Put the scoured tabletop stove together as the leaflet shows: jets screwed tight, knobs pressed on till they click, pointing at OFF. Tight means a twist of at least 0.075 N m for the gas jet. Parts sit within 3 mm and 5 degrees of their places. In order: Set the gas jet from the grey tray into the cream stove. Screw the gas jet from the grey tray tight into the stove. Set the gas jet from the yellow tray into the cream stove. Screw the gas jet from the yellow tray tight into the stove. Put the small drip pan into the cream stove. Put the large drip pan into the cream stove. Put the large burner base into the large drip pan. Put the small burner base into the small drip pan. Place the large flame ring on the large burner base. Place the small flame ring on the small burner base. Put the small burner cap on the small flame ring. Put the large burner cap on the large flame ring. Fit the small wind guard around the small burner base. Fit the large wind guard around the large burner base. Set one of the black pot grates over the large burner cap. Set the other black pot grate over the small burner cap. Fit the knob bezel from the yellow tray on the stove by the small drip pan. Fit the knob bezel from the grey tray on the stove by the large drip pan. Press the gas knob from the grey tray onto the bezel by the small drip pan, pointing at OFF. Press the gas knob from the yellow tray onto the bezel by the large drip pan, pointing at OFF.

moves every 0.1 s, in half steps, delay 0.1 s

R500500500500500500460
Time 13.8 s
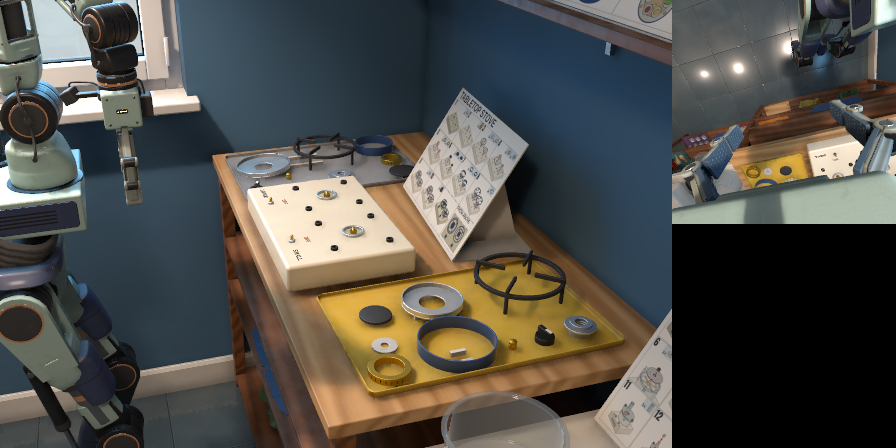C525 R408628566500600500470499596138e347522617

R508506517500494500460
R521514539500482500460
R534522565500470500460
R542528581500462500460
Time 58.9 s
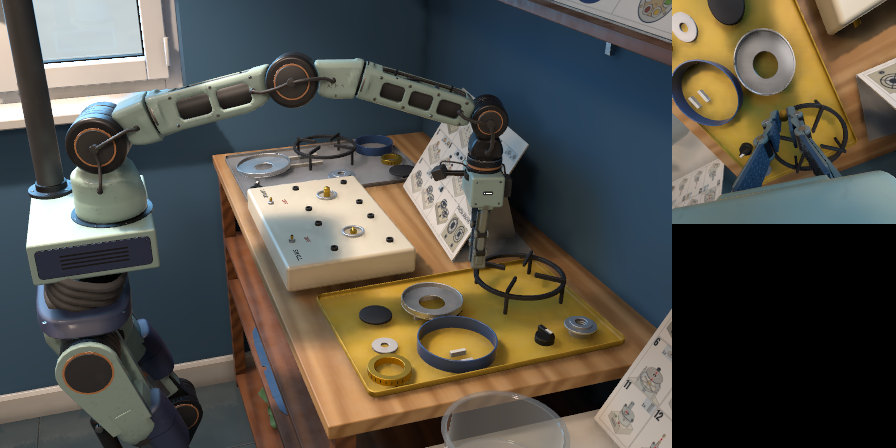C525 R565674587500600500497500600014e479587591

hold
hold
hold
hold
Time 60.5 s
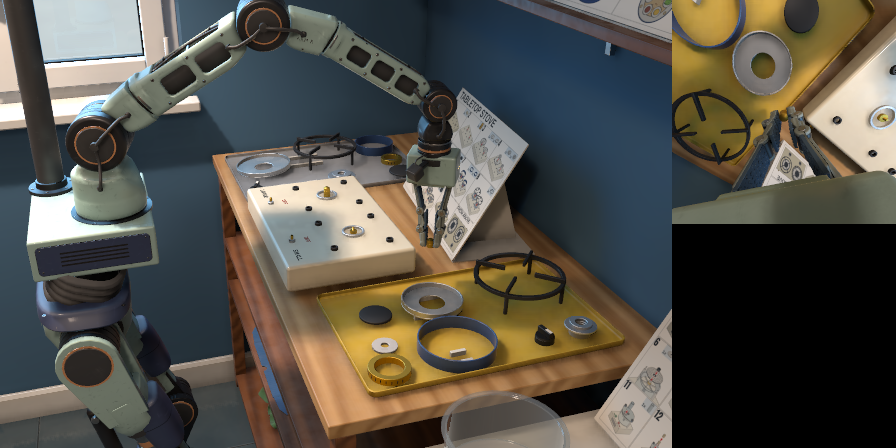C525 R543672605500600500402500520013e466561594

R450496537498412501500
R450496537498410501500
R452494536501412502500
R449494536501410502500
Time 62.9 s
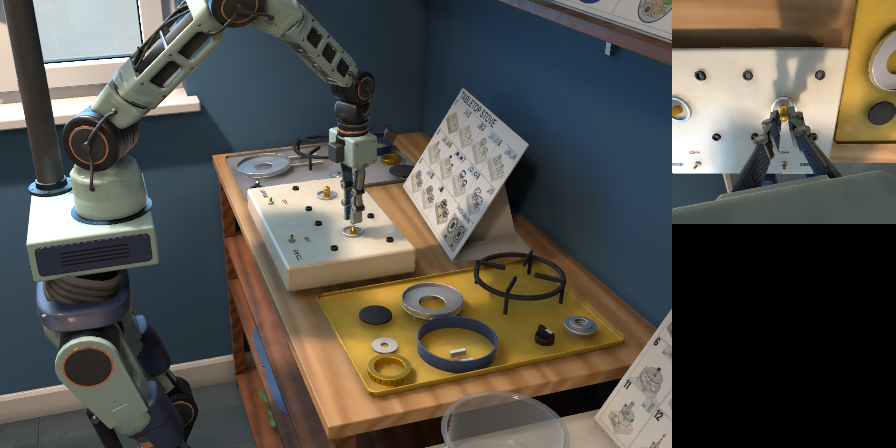C525 R506673632500600500553500415014e456548584

R500514500
R500512500
R500512500
hold
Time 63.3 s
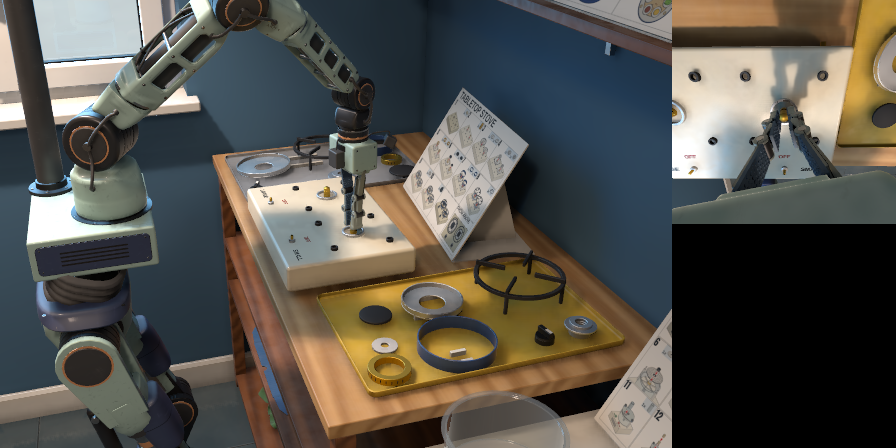C525 R506676632500600500553500415014e458550585

hold
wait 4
R501504502500508500500
R501504502500546500500
R501504502500588500500
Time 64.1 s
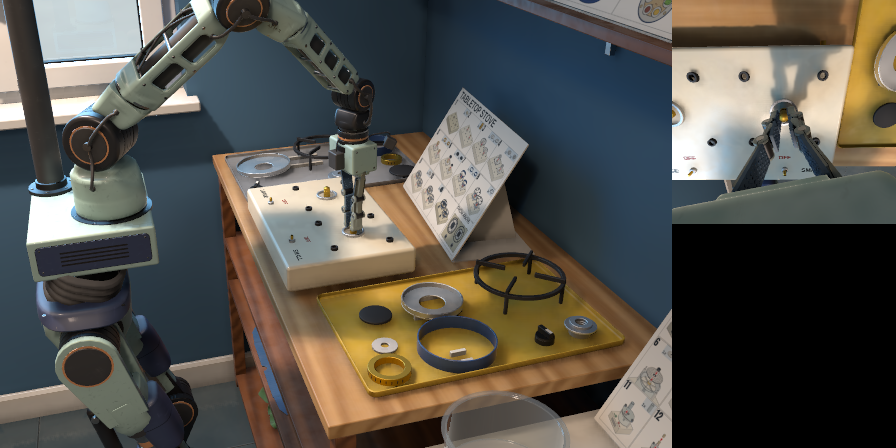C525 R506676632500600500551500414014e458550585

R501504502500608500500
R501504502500610500500
R500504500500610500500
R502504499498610501500
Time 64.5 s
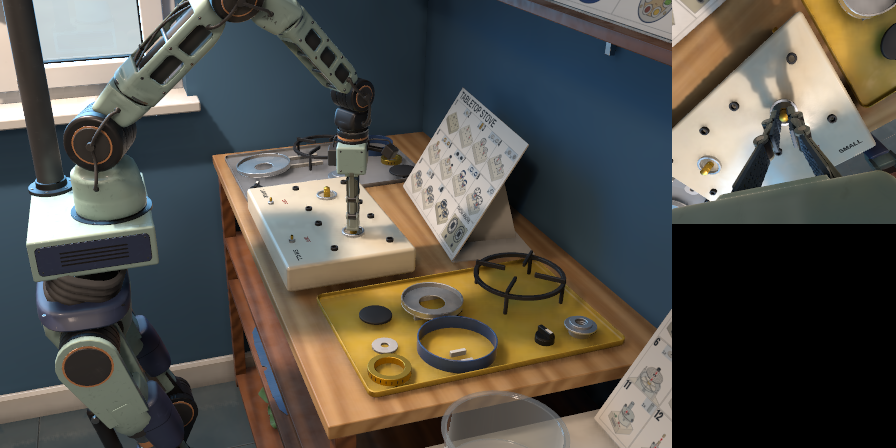C525 R506676632500600501481501402013e455547592

R502504499498610501500
R502504499500612500500
R502504499500612500500
R502504499500612500500
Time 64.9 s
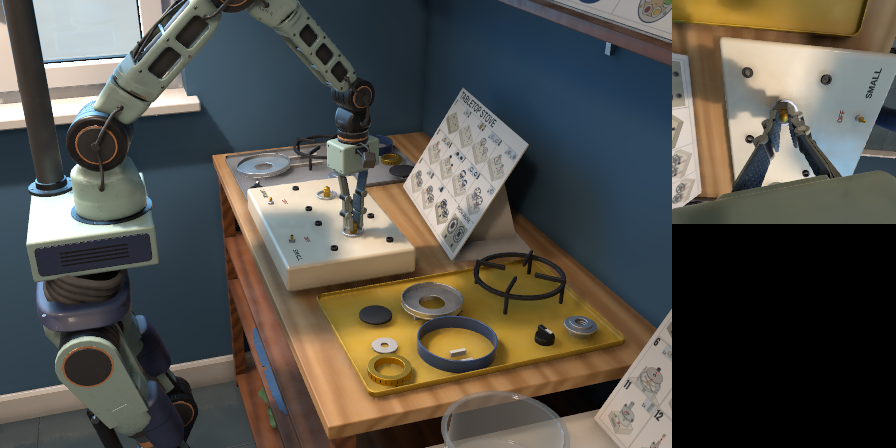C525 R506676632500600501415500448013e452545599

R502504499498610501500
R502502499498610501500
R500502500500610500500
R499502498500612500500
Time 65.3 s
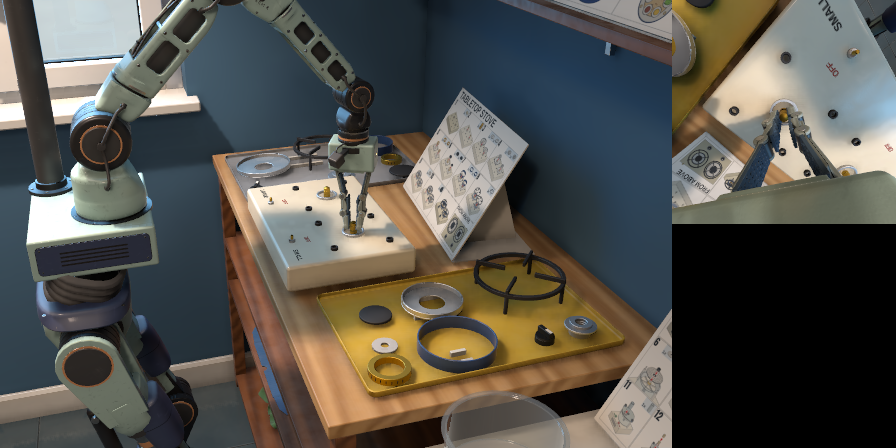C525 R506676632500600500404500529013e449545607

R500502500500612500500
R499502498500610500500
R500502500500610500500
R500502500501610502500
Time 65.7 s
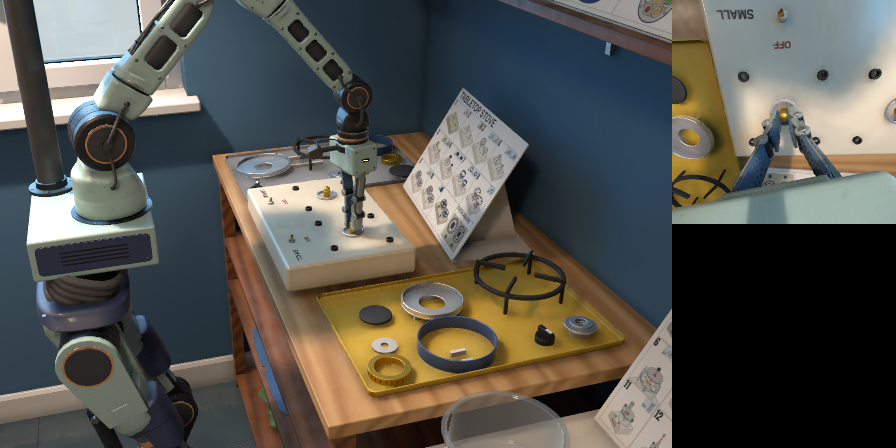C525 R506676632500600501458500591013e446544614

R500502500501608502500
R500502500500610500500
R500502500500608500500
R500502500500608500500
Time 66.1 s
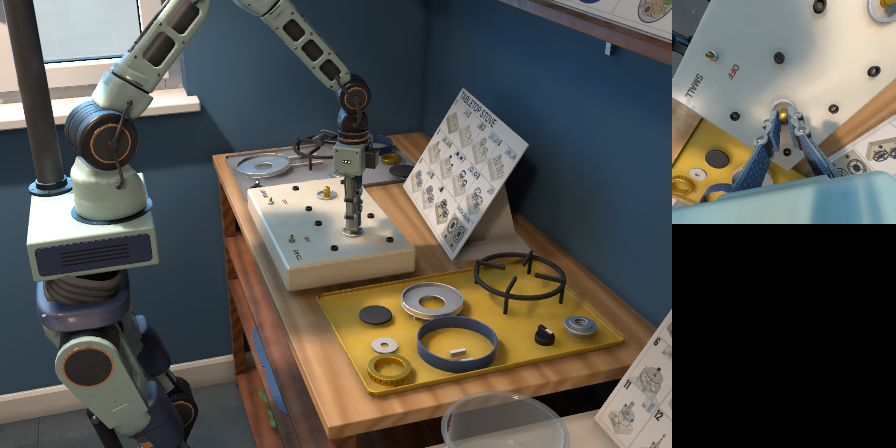C525 R506676632500600501539499592013e444545621

R500502500500610500500
R500502500500610500500e484514544
R500502500500610500500
R500502500500612500500
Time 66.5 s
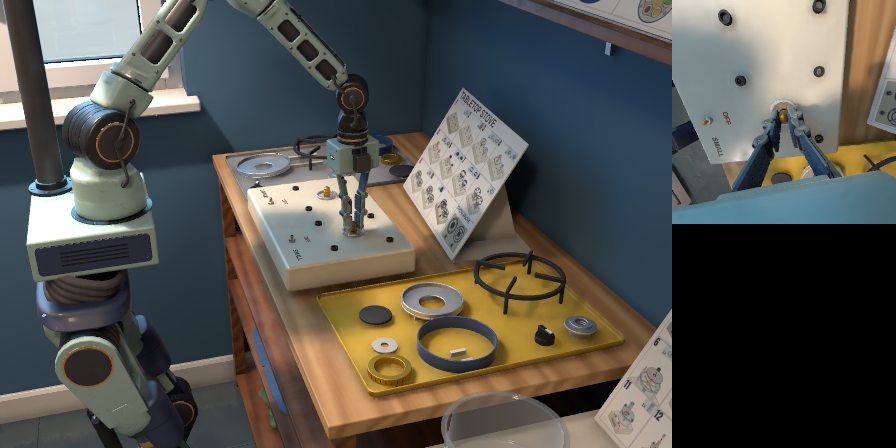C525 R506676632500600501594500534013e441547629

R500502500500610500500
R500502500500608500500
R501502502500610500500
R501500502500610500500
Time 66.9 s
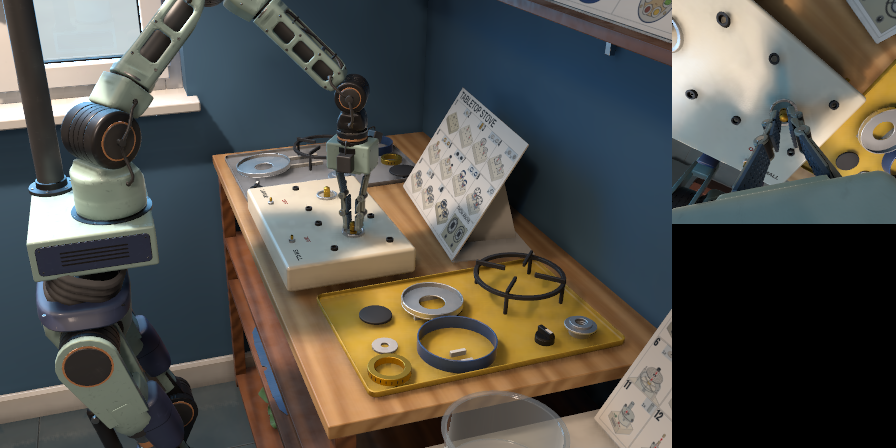C525 R506676632500600501588500453013e438551637

R501500502500608500500
R502500499500600500500
R502500499500562500500
R502500499500522500500
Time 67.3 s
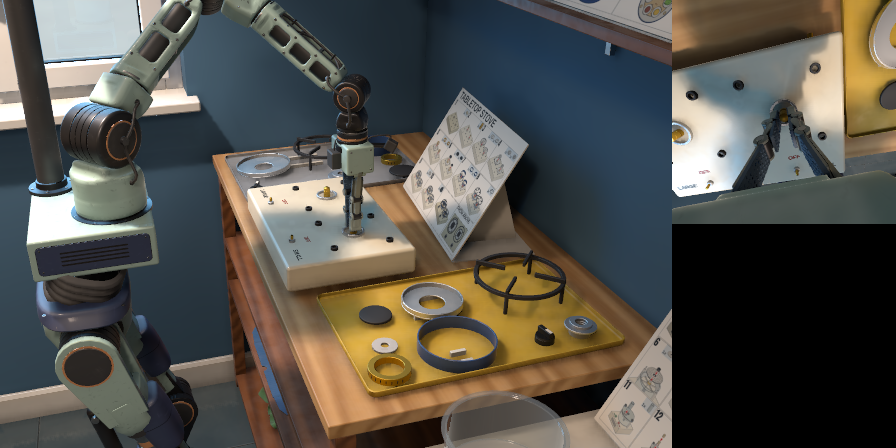C525 R506676632500600500526500403013e435556645

hold
hold
R502500499500500500510
hold
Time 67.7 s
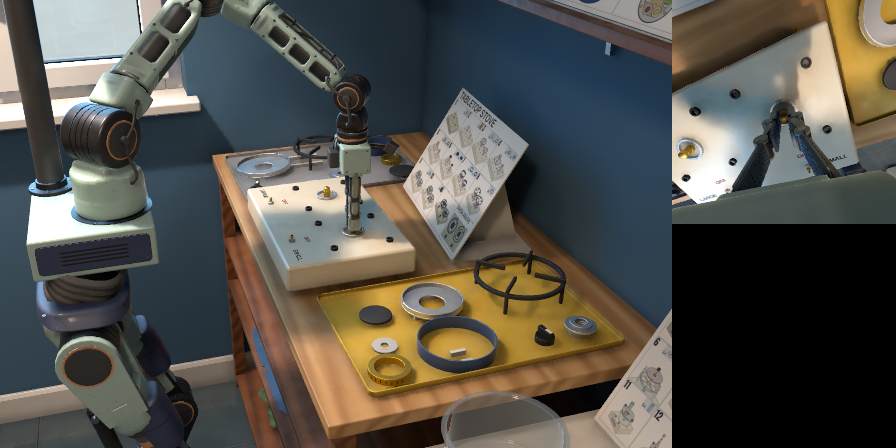C525 R506676632500600500516500401013e435556646

hold
hold
R498502501500474500500
R498502501498430501500
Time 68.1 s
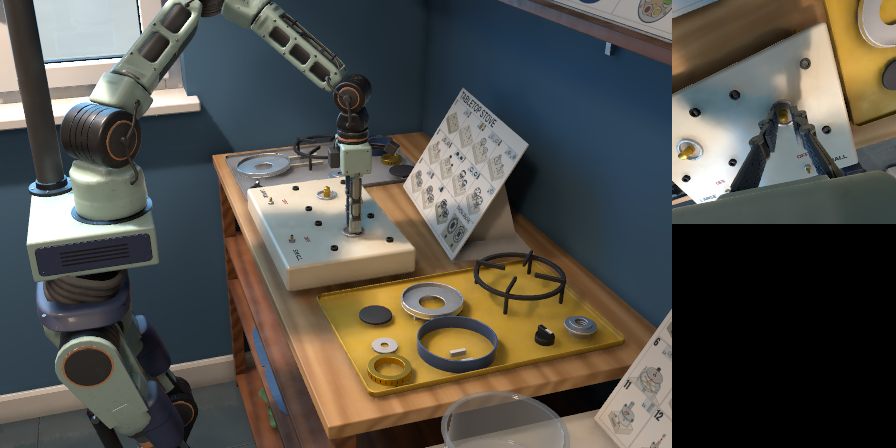C525 R506676632500600500516500401024e435556645

R500500500498402501500
R500498500500390500500
R502498499502388499500e509480467
R500500500500390500500
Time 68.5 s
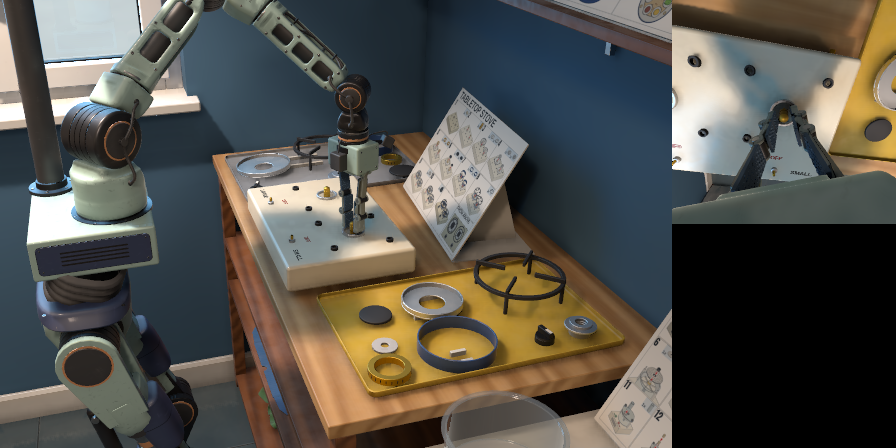C525 R506676632500600500573500432024e437552639

R500500500500392500500
R500500500500390500500
R500500500500390500500
R501500502500390500500
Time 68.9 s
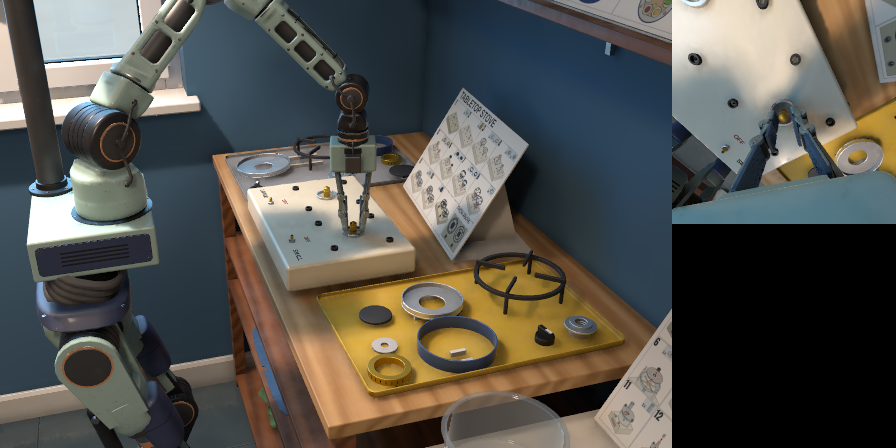C525 R506676632500600500600500509024e439549632

R500500500500390500500
R500500500500394500500
R500500500500394500500
R500500500500390500500
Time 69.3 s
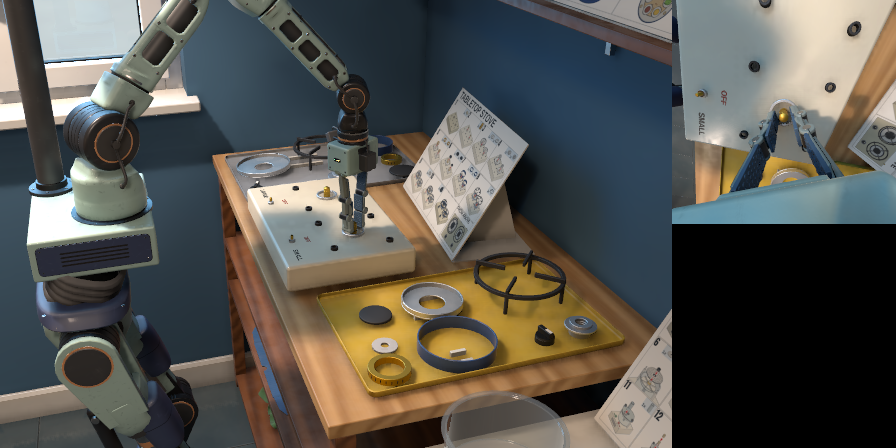C525 R506676632500600500561500579024e443546624

R500500500500390500500
R500500500500392500500
R500500500500390500500
R500500500500392500500
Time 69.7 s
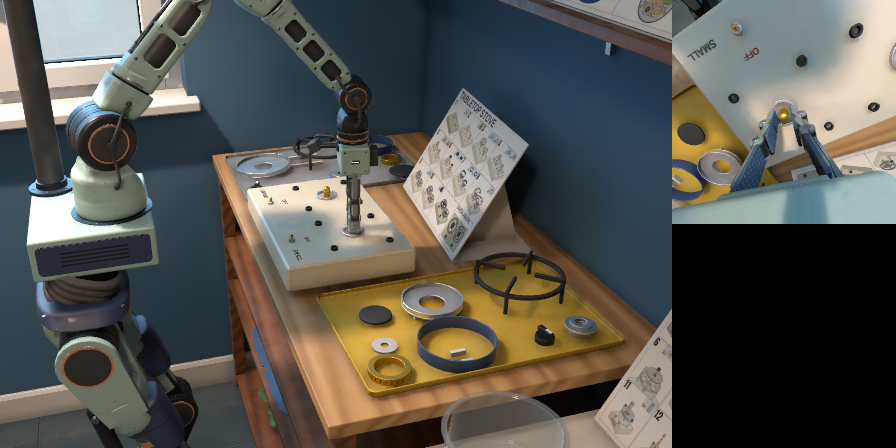C525 R506677632500600500481500598024e446545616

R500500500500390500500
R500500500500392500500
R500500500500392500500
R499500498500392500500
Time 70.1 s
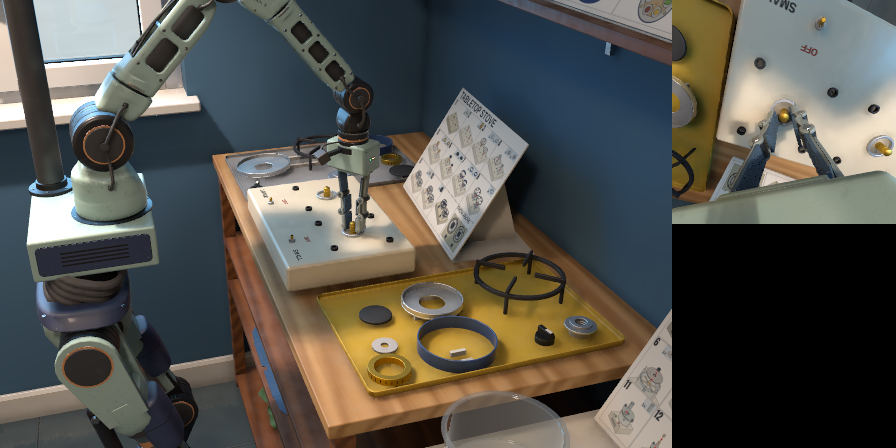C525 R506676632500600501415500552024e449545609

R500500500500390500500
R500500500500390500500
R500500500500392500500
R500500500500394500500
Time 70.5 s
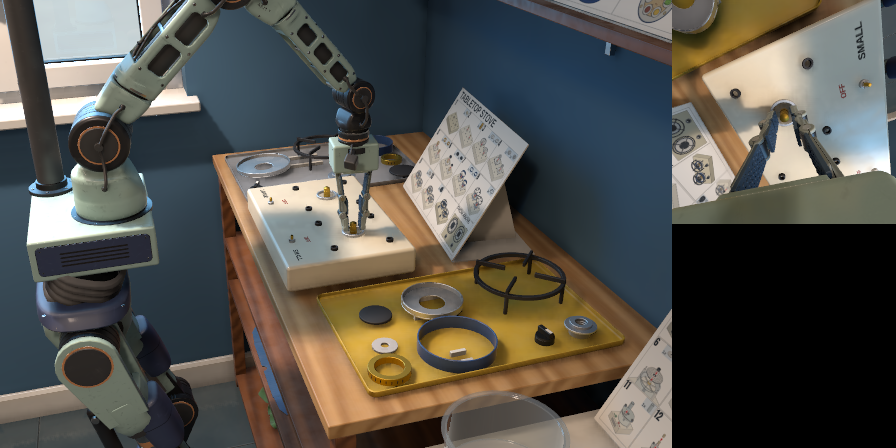C525 R506676632500600500404500471024e452545601

R500500500500392500500e510504474
R500502500500392500500
R498502501500392500500
R500500500502390499500
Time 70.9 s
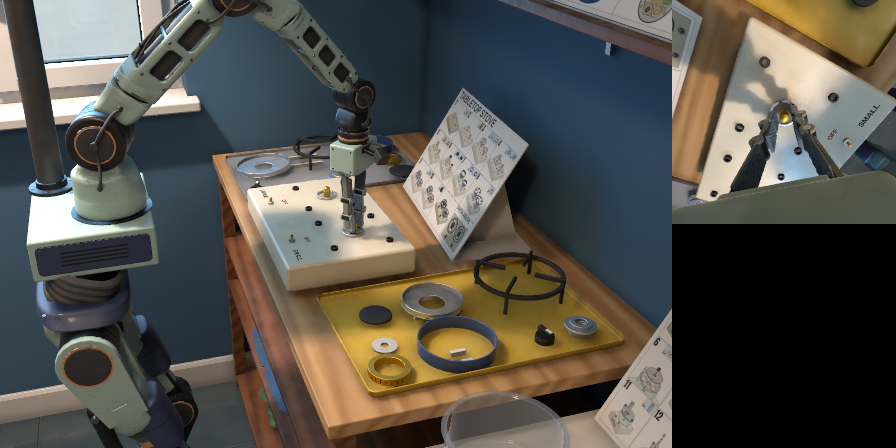C525 R506676632499600500456500410024e454547595

R500500500502390499500
R499500498500394500500
R500500500500416500500
R500500500500460500500
